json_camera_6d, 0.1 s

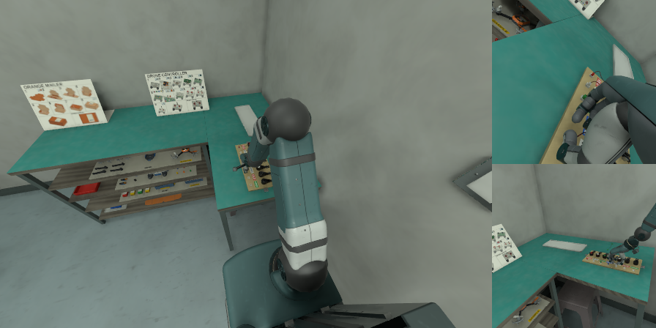R -10 26 920, -4 64 77, -21 -76 62, 6, tips 18 32 106, 18 62 108, 6 44 74. Base. Head -14 49. Camera 746, 0 -66 -75
{"arm": {"position": [-0.010, 0.026, 0.920], "rotation": [-0.977, 0.140, -0.163, -0.212, -0.757, 0.618], "gripper": 0.006, "thumb": [0.018, 0.032, 0.106], "index": [0.018, 0.062, 0.108], "middle": [0.006, 0.044, 0.074]}, "base": [0.000, 0.000, 0.000], "head": [-0.251, 0.855]}

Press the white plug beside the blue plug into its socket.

{"arm": {"position": [-0.009, 0.028, 0.923], "rotation": [-0.976, 0.139, -0.167, -0.214, -0.757, 0.618], "gripper": 0.006, "thumb": [0.018, 0.032, 0.106], "index": [0.018, 0.062, 0.108], "middle": [0.006, 0.044, 0.074]}, "base": [0.000, 0.000, 0.000], "head": [-0.252, 0.855]}
